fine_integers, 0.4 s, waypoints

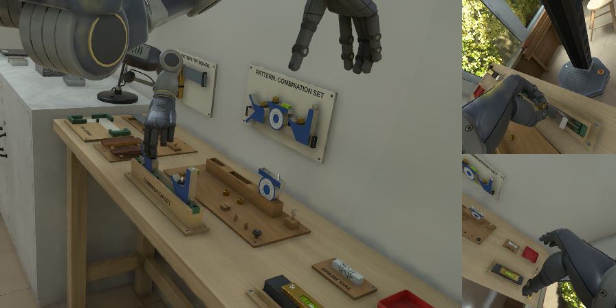R 411 -320 442, 0 0 -100, 100 0 0, 96, tips 15 -12 123, 21 106 124, 4 106 125, -13 107 122, -28 104 102. L 411 223 103, 0 0 -100, 56 83 0, 11, tips 15 -31 124, 24 -56 126, 6 -59 125, -10 -40 66, -21 -39 59. Base. Camera -96 -798 534, 56 75 -34, 82 -56 12
41051,-32039,44188,-22211,-22207,41,9600,1496,-1205,12306,2111,10566,12424,395,10633,12532,-1254,10669,12162,-2813,10436,10223,41119,22344,10264,9226,30021,-14,1142,1477,-3114,12449,2382,-5583,12593,630,-5929,12506,-964,-4029,6562,-2126,-3934,5938,0,0,0

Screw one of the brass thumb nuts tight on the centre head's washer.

41075,-32033,44180,-22209,-22207,55,9600,1492,-1200,12307,2112,10562,12425,393,10631,12533,-1256,10666,12164,-2814,10435,10224,41159,22442,10257,9619,29904,-23,0,1587,-4622,12020,2268,-5006,12324,626,-5197,12302,-961,-4030,6089,-2031,-3935,5595,-1,2,1
